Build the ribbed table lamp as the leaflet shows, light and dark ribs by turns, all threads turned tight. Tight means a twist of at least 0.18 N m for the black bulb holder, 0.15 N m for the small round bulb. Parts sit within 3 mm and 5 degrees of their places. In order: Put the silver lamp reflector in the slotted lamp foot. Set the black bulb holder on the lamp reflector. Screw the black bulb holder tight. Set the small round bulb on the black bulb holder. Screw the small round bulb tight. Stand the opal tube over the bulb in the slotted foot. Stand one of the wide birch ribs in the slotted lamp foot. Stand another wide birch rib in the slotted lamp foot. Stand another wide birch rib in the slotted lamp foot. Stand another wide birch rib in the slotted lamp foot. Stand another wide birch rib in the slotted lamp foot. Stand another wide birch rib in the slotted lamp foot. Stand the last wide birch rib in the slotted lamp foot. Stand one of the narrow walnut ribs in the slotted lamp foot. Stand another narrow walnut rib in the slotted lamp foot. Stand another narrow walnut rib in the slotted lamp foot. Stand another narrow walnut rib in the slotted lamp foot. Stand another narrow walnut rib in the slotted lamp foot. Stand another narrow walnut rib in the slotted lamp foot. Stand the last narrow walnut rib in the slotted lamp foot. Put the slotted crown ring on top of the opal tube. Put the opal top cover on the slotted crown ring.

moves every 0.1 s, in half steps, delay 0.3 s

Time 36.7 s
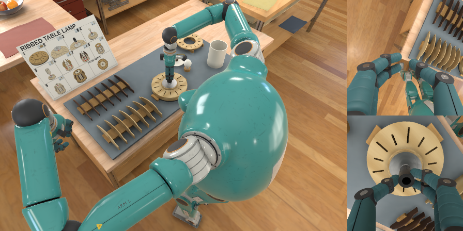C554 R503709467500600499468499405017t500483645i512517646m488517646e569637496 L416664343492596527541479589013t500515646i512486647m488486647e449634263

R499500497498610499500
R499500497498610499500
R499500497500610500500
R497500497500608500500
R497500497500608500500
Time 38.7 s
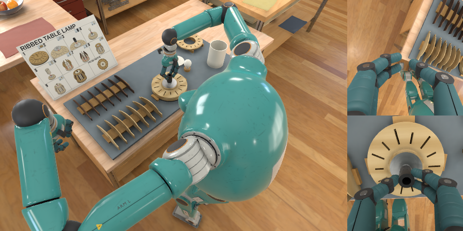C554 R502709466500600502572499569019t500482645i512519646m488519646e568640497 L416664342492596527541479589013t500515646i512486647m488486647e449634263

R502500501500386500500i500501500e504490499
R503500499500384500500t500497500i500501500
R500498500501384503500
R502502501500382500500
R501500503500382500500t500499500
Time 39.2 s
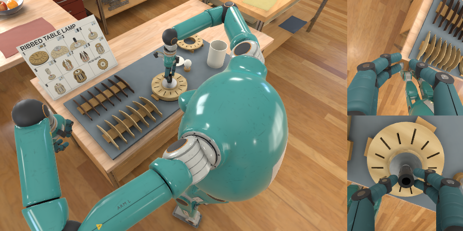C554 R502709466499600501497499600028t500478645i512522646m488523646e569639496 L416663342491596527541479589013t500515646i512486647m488486647e449634263

R502500501500382500500e504490501
R502500501501382503500
R500500500501382503500
R499500502500382500500
R499500502500384500500
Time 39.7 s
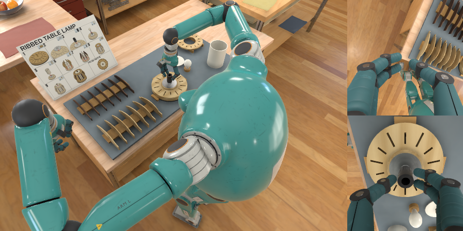C554 R503709466499600500414499551030t500476645i512523646m488523646e570637497 L416664342492596527541479589013t500515646i512486647m488486647e449634263

R499500502502384501500
R499500502502382501500e496492501
R497500501500382500500
R497500501500384500500
R498498499500382500500
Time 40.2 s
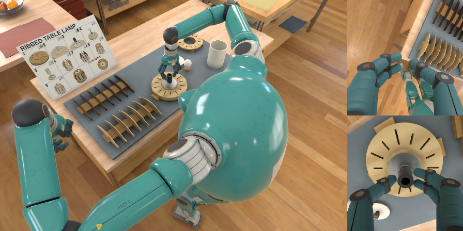C554 R503709466499600499417499445030t500476645i512523646m488523646e569637497 L416664342492596527541479589013t500515646i512486647m488486647e449634263

R498500499502382501500
R498500499501382503500
R500500500499382502500e496492499
R500500500500384500500
R498500499502384501500
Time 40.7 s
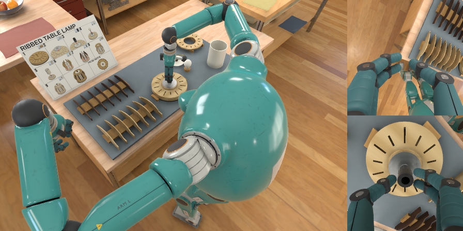C554 R502709466501600499514499401030t500476645i512523646m488523646e568637497 L416664342492596527541479589013t500515646i512486647m488486647e449634263

R499502497502382501500
R501500498500382500500
R501500498500382500500
R501500498500392500500t500504500i500497500m500497500e500492500
R500500500500436500500
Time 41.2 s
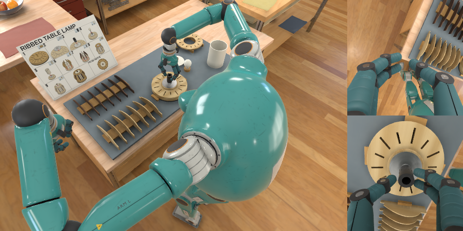C554 R502709466501600500595499469030t500476645i512523646m488523646e567637496 L416664342492596527541479589013t500515646i512486647m488486647e449634263

Rt500505500i500496500m500496500
Rt500505500i500496500m500496500
Rm500497501
Rt500499500i500496501m500500501
Rt500503499i500499500m500499500
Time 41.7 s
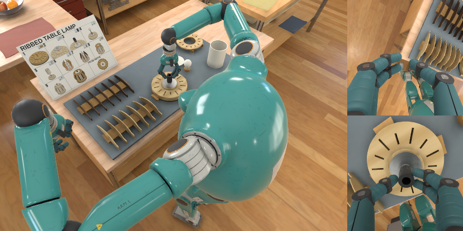C554 R502709466501600501595498530022t500480645i512519646m488519646e567636496 L416664342492596527541479589013t500515646i512486647m488486647e449634263

R500500500500510500500t500508497i500495498m500495498
R500500500500550500500t500512495i500493497m500492497
R500500500500594500500t500509497i500495498m500494498
R500500500500614500500t500510497i500495498m500494498
R502500501500616500500i500494498m500493498
R502500501498616499500t500511496i500493498m500492498e504498501
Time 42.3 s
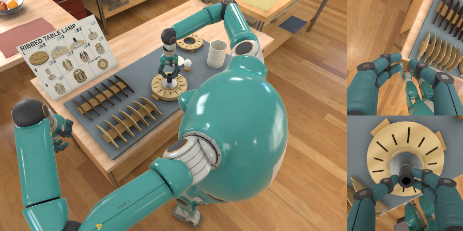C554 R502709466501600501600498504019t500482645i512518646m488518646e567636496 L416664343492596527541479589013t500515646i512486647m488486647e449634263

R502500501498618499500t500512495i500492497m500491497
R501500498500618500500t500513495
R501500498500618500500
R501500498498618499500
R501500498498616499500e503496499
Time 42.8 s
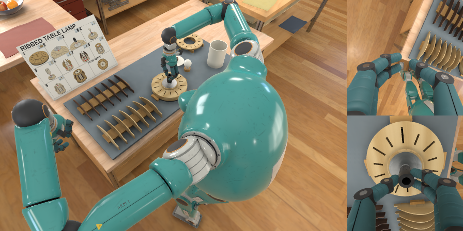C554 R502709466501600499548499412018t500482645i512517646m488518646e568637497 L416664343492596527541479589013t500515646i512486647m488486647e449634263

R501500498498616499500
R501498498498618499500
R499500497498618499500
R499500497500618500500
R499498497500618500500
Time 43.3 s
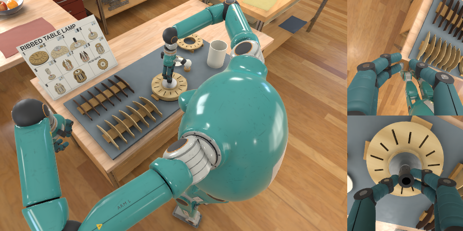C554 R503709466500600499442499419018t500482645i512517646m488518646e570637496 L416664343492596527541479589013t500515646i512486647m488486647e449634263

R499500497498616499500e498498499
R497500497498616499500
R497498497500618500500
R496500499500618500500
R496500499498618499500
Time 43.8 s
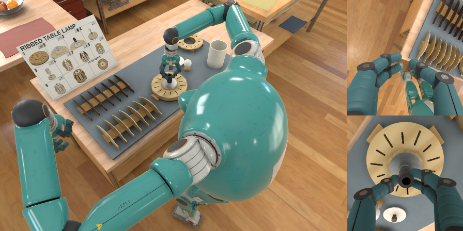C554 R503709466499600500404499528018t500482645i512517646m488518646e570638496 L416664342492596527541479589013t500515646i512486647m488486647e449634263

R498498499498618499500e496500501
R498500499500618500500
R498500499500616500500
R497500501500618500500
R497500501498618499500
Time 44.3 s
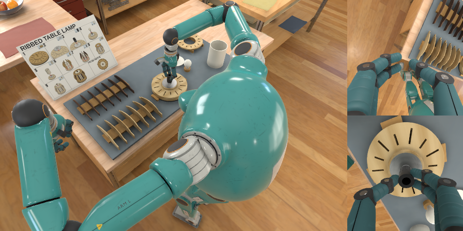C554 R503709466499600501484499599018t500482645i512517646m488518646e569639497 L416664342492596527541479589013t500515646i512486647m488486647e448635263

R497500501499608497500t500510497i500494498m500493498e496500499
R500500500501566498500t500503499i500498499m500498499
R500500500t500499500i500501500m500501500
R500500500t500498500i500502500m500502500
R500498500500490500500t500497500i500503500m500503500
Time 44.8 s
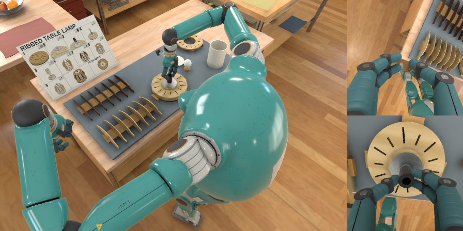C554 R502709466501600501569499572018t500482645i512517646m488518646e568640496 L416663342491596527541479589013t500515646i512486647m488486647e449634263

R500500500500448500500t500497500i500504500m500503500
R502500501499404502500i500503500
R503500499499386502500t500497500
R503500499502384501500
R502500501502382501500i500501501e502490501
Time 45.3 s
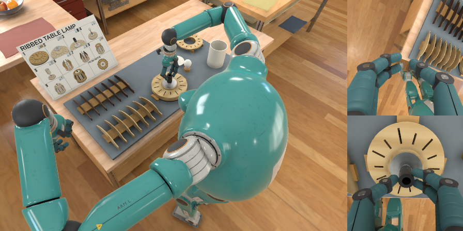C554 R502709466500600501550499587026t500478646i512521646m488522646e568640496 L416664342492596527541479589013t500515646i512486647m488486647e449634263

R502500501500382500500
R500500500500384500500
R501500503499384502500m500501500
R501500503499382502500
R500500500502382501500
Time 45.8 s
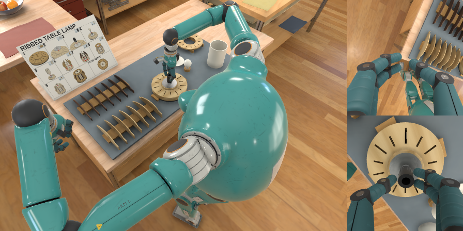C554 R503709466499600501444499583030t500476646i512523647m488523646e569638496 L416664342492596527541479589013t500515646i512486647m488486647e449634263

R500500500502382501500e498492499
R499500502500382500500
R499500502500382500500
R500500500500384500500
R497500501500384500500
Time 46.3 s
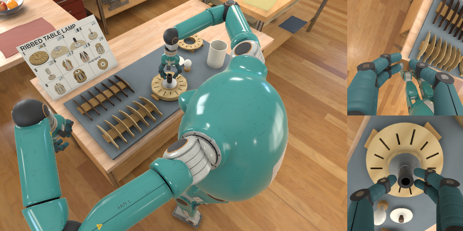C554 R503709466499600499401499485030t500476646i512523647m488524647e570637496 L416664342491596527541479589013t500515646i512486647m488486647e449634263

R497500501501382503500e496494501
R498500499501382503500
R500500500500382500500
R497498501500382500500
R498500499502384501500
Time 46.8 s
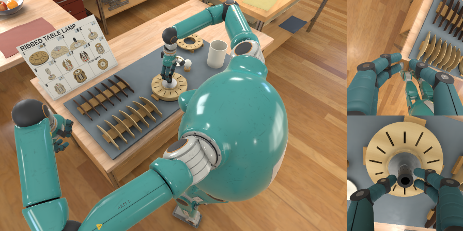C554 R502709466500600499470499405030t500476646i512523647m488524647e569637497 L416664342492596527541479589013t500515646i512486647m488486647e448635263

R498500499502384501500e494494500
R500500500500382500500
R500500500500382500500
R501500498499382502500
R501500498499384502500
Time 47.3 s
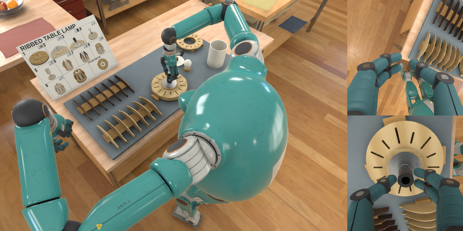C554 R502709466502600500573499431030t500476646i512523647m488524647e567636496 L416664342492596527541479589013t500515646i512486647m488486647e449634263

R501500498502392501500t500504500i500495500m500496500e498492499
R501500498502434501500t500505500i500494500m500495500
R498500499500482500500t500505500
Rt500505500m500495500
Rt500505500i500500499m500495500
